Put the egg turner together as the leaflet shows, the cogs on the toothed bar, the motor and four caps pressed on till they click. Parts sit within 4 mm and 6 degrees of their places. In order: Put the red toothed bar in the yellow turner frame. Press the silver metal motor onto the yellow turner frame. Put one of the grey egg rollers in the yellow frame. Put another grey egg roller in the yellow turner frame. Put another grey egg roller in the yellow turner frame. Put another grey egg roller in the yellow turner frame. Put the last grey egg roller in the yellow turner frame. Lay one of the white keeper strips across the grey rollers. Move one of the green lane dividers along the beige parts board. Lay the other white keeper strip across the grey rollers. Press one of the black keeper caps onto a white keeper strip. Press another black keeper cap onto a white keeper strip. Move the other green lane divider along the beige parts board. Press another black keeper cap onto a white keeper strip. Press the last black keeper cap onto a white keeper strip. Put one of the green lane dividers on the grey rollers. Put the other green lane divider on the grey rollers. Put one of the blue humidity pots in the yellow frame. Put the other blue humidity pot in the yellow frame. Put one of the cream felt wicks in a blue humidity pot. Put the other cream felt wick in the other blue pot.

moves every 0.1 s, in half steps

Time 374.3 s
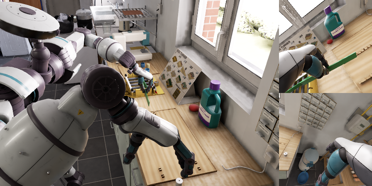C531 R511609351500600501599500483119t521486652i530630654m506630655e400618310 L511693582500600500402500481000t521451653i531433655m505431654e400626651

L476484611e382530495
L473490611e394522491
L474488610e403520488
L474488610e415520484
L473488611e425514483
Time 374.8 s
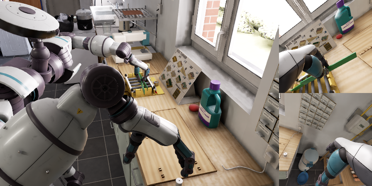C531 R511609351501600501599500483119t521486652i530630654m506630655e399617310 L504690611500600500402500481000t521451653i531433655m505431654e373633649

L473488611e432508484
L475484612500498500500e443506485
L473492611e452506486
L476508608e463502488
L479524599e469506489
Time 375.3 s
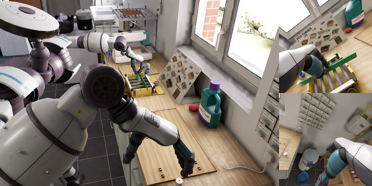C531 R511609351501600500599500483119t521486652i530630654m506630655e400617310 L497689639500600500402500480000t521451653i531433655m505431654e358634645

L483550570e481506493
L491566540e491506496
L497560515e498506499
L501538503
L499518497
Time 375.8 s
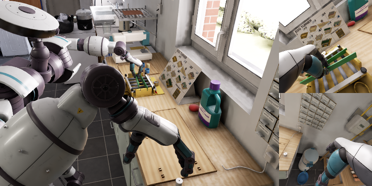C531 R511609351500600500599500483119t521486652i530630654m506630655e399617310 L496702647500600500402500480000t521451653i531433655m505431654e356636644

L499506497
Li498512496m501507497
hold
hold
hold
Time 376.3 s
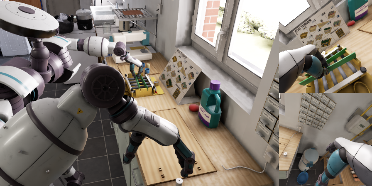C531 R511609351500600500599500483119t521486652i530630654m506630655e399617310 L495702647500600500402500480000t521451653i529433655m506432654e356636644

hold
hold
L499500502499496497500
L498500503499494494500
L498502503498494492500
L499502502498494492500
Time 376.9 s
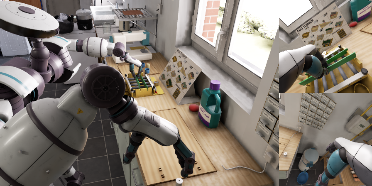C531 R511609351500600500599500483119t521486652i530630654m506630655e399617310 L495702647504600499403504476000t521451653i529433655m506432654e354637643

hold
L499500502499498497500
hold
hold
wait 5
L498500499498500499500
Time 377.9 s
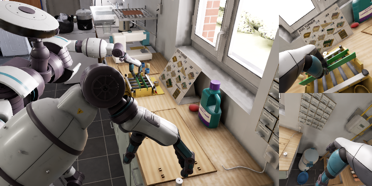C531 R511609351500600500599500483119t521486652i530630654m506630655e399617310 L495702647506600499403505475000t521451653i529433655m506432654e353638642

L497502498497500498500
L497508501
L499510502
L500512500
L500510500e501508498
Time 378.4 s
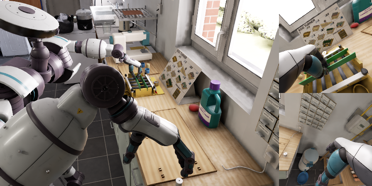C531 R511609351500600500599500483119t521486652i530630654m506630655e399617310 L495704647507600497403506475000t521451653i529433655m506432654e352639642

L500510500
L500510500
L498510499
L498510499
L500510500
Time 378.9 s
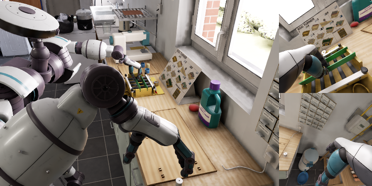C531 R511609351500600500599500483119t521486652i530630654m506630655e399617310 L495707647507600497403506475000t521451653i529433655m506432654e352640642

L500510500
L500508500
L500506500
L500504500
hold
L500502500
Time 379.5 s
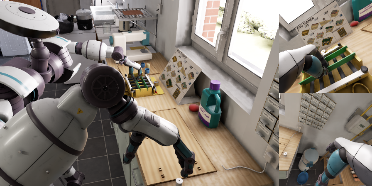C531 R511609351500600500599500483119t521486652i530630654m506630655e399617310 L495709647507600497403506475000t521451653i529433655m506432654e353640642

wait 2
Lt501491498i500506498m500503499
Lt500499500i500501500m500501500
Lt500501500i500499500m500499500
hold
Lt500500499i500499499m500499499
L500502500t500501500i500499500m500499500
Lt500505500i500495500m500495500
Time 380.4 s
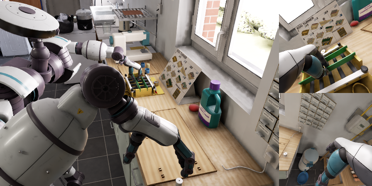C531 R511609351500600500599500483119t521486652i530630654m506630655e399617310 L495709647507600497403506475003t521454653i529431655m506430654e353640642

Lt500507500i500493500m500493501
Lt501505499i500495499m500495500
Lt501502500m500499500
Li501500500
Lt500499500
hold
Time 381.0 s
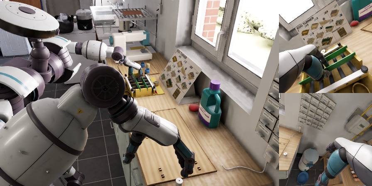C531 R511609351500600500599500483119t521486652i530630654m506630655e399617310 L495709647507600497403506475013t522459653i530425655m506425654e353640642

hold
L500488500
L501474503t500502500i500498500m500498500e498500499
L502452511500498500500t500506500i500495500m500495500e500498500
L508440524500496500500t500509500i500492500m500491500e507490504
L521450559501488503500t500511500i500490500m500489500e526488512
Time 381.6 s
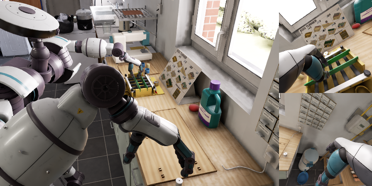C531 R511609351501600500599499483119t521486652i530630654m506630655e399617310 L496700650507600497404506474023t521464653i530420655m506420654e353639642

L532478590500482504500t500511500i500489500m500489500e546490518
L540492607500478504500t500511500i500489500m500489500e552490519
L541494610502478504500t500509500i500491500m500492500e555490519
L538496610502478504500e557486518
L538496608502478504500e565486518
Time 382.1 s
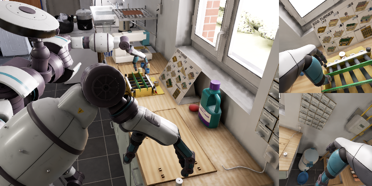C531 R511609351500600500599500483119t521486652i530630654m506630655e399617310 L505697675504600498410502457053t521479653i530405655m506405654e366636647

L538494608502478504500e566484516
L539496609503478502500e567482515
L538510608505476503500e572482513
L536522602505478503500e576482511
L528544578503484502500e564484508
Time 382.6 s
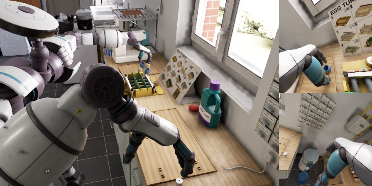C531 R511609351501600500599500483119t521486652i530630654m506630655e399617310 L514698703500600499420499440054t521479653i530405655m506405654e385631651

Re504506500 L518560550502490501500e547492504
L506554523503494499500
L502536508
L497522501
hold
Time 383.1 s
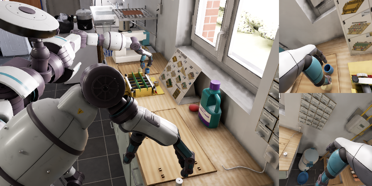C531 R511609351500600500599500483119t521486652i530630654m506630655e400618310 L516709710500600499423500436054t521479653i530405655m506405654e392630651

hold
hold
hold
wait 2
L503504502
L509510508
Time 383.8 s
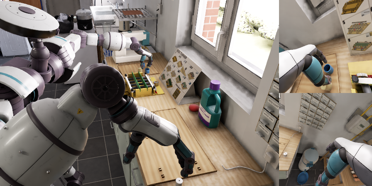C531 R511609351500600500599500483119t521486652i530630654m506630655e400618310 L516709710500600500423500436054t521479653i530405655m506405654e392630651

L516522513
L519530515
L516534513
L509532508
L502526504
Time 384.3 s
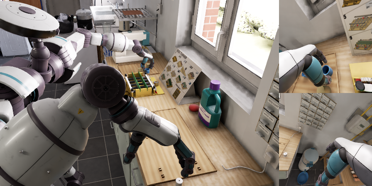C531 R511609351500600500599500483119t521486652i530630654m506630655e400618310 L520716713500600500423500436054t521479653i530405655m506405654e400627651

L499518502
hold
hold
hold
Lt500497500i500502500m500501500
Lt500493500i500505500m500505500
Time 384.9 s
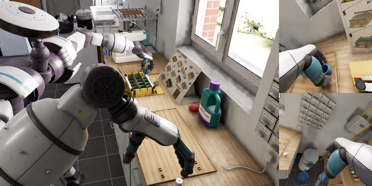C531 R511609351500600500599500483119t521486652i530630654m506630655e400618310 L520719713500600500423500436054t521479653i530405655m506405654e401627651

Lt500494500i500505500
Lt500495500i500505500m500505500
Lt500496500i500505500m500505500
Li500505500m500505500
Lt500497500i500505500m500505500
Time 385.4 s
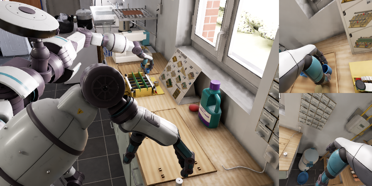C531 R511609351500600500599500483119t521486652i530630654m506630655e400618310 L520719713500600500423500436037t522471653i530413655m506413654e401627651

Lt500496500i500505500m500505500
Lt500496500i500506500m500505500
Lt500499500i500501500m499500500
Lt500493498i499505498m500501499
L500502500t501485496i499509497m500503498
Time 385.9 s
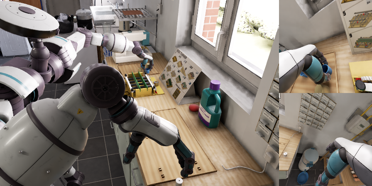C531 R511609351500600500599500483119t521486652i530630654m506630655e400618310 L520719713500600500423500436033t522470653i530417655m505416654e401627651

Lt501481495i499512496m501506498
Lt501488497i500508498m500503499
Lt501489498
Lm500503499
hold
L500498500
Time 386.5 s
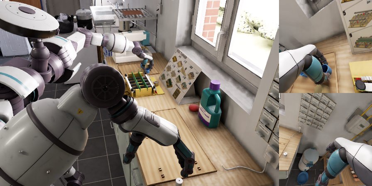C531 R511609351500600500599500483119t521486652i530630654m506630655e400618310 L520719713500600500423500436031t521469653i530417654m505417654e401627651

L500488500
L500476500
L498454499500502500500e483512501
L495432497
L491412487500508500500
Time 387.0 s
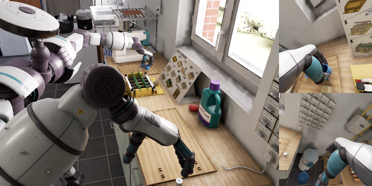C531 R511609351500600500599500483119t521486652i530630654m506630655e400618310 L520707712501600500422500437031t521469653i530417654m506417654e397629651

L482406476500516500500t501486497i500509498m501504499
L470422462499526502500t501484497i500510498e444518497
L462446449499534502500t502482496i499511497m500505499e438526496
L459472445499538502500i499512497
L458490444500538500500t501483496m500506498
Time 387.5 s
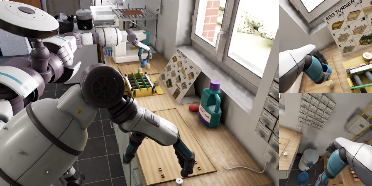C531 R511609351501600500599500483119t521486652i530630654m506630655e400618310 L511692701500600501408500460030t521468653i530417655m505417654e383633650

L458500444499538502500
L457502441497538501500e454524490
Re500498500 L460500441497540501500e456524491
L459502442497540501500e458522487
L459500442497538501500e464518489
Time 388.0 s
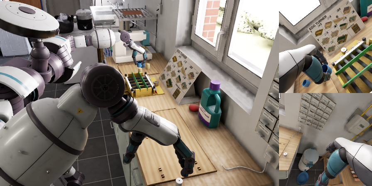C531 R511609351501600500599499483119t521486652i530630654m506630655e400617310 L501692686501600501400501493030t521468653i530417655m506417654e370638647

L456506443496538502500e465522487
L459504442497538501500
L459502442499538502500
L457502441499538502500
L459500442497540501500e476514489
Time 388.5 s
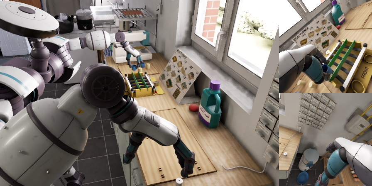C531 R511609351500600500599500483119t521486652i530630654m506630655e400617310 L490692671501600501404500526030t521468653i530417655m506417654e361642644

L459502442497540501500e479518489
L459502442498538503500e480514490
L459502442498538503500
L459502442497538501500
L460502441497538501500
